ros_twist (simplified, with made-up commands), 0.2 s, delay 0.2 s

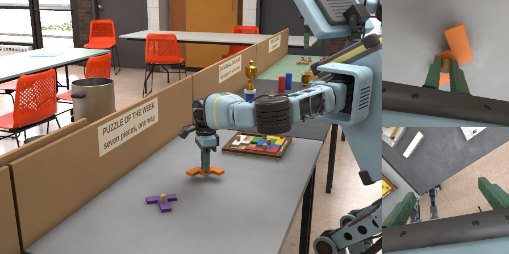R 489 -342 369, 0 0 -100, 0 -100 0, 110. L 389 527 50, 0 0 -100, 83 -56 0, 16. Base. Camera -573 1619 661, 65 -69 -31, -73 -68 -1

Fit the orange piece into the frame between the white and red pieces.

right_twist: {linear: {x: 0.000, y: 0.000, z: 0.000}, angular: {x: 0.00, y: 0.00, z: 0.00}}
right_gripper: {position: 0.110}
left_twist: {linear: {x: 0.054, y: -0.212, z: 0.035}, angular: {x: 0.00, y: 0.03, z: -1.81}}
left_gripper: {position: 0.000}
cmd_vel: {linear: {x: 0.000, y: 0.000}, angular: {z: 0.00}}
